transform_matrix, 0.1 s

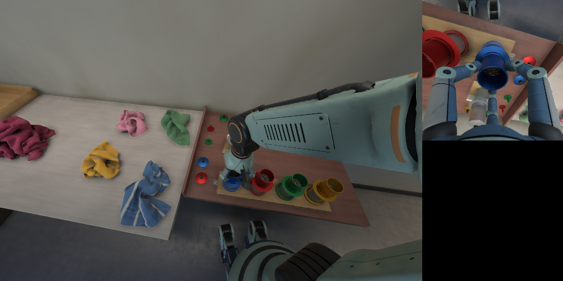R 261 95 932, 0 0 -100, 50 87 -1, 46, tips 0 -31 146, 27 15 146, -28 16 146. Base. Camera 51 203 1426, 59 -6 -80, -10 -100 0
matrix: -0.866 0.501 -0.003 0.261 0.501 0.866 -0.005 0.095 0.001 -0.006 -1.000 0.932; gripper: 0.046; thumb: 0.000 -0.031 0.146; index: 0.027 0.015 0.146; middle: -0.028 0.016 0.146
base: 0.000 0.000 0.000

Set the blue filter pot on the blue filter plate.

matrix: -0.866 0.500 -0.003 0.261 0.500 0.866 -0.004 0.095 0.000 -0.005 -1.000 0.932; thumb: 0.000 -0.032 0.146; index: 0.028 0.016 0.146; middle: -0.029 0.017 0.146
